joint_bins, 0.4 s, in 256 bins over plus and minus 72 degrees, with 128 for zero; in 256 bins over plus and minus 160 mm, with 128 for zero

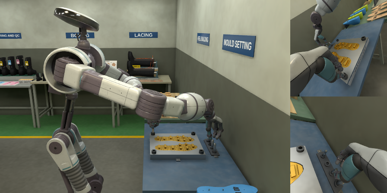R joints 88 29 -93 77 66 -43 23, 835 -26 910, -1 0 -100, 83 56 -1, 24, tips 21 36 153, 33 81 155, 9 81 154. L joints 54 62 -71 139 26 -60 46, 462 125 925, 8 0 -100, -82 57 -7, 0, tips 22 -47 153, 33 -65 154, 8 -70 155. Torso joints 539. Base. Camera 439 -1426 1547, -2 97 -26, 100 1 -1

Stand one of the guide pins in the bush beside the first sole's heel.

128 128 128 128 128 128 128 53 128 128 128 128 128 128 128 128 128 126 128 128 127 126 129 128 0 128 128 128 128 128 128 128 128 128 128 128 128 128
